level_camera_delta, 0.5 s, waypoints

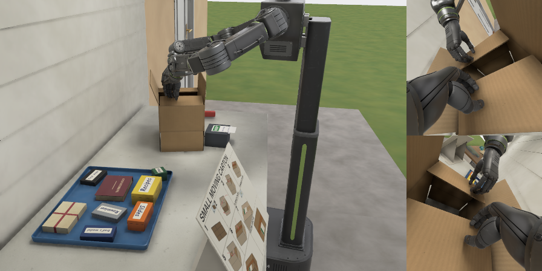R -144 497 1739, 0 100 0, -29 0 -96, 23, tips 13 21 104, 17 55 105, 3 58 105, -11 58 102, -23 59 92. L -122 495 1591, 0 100 1, 41 1 -91, 23, tips 13 -21 104, 18 -56 105, 3 -58 105, -10 -58 102, -23 -60 92. Base. Camera 746, 1 40 92, 100 -1 0

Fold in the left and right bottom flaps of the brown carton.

R498574522540500488501t500500500i500502501m500500501r500500500l500500500 L502576478461500482501t499499500i500498501m500500500r500499500l500499500 B500500500
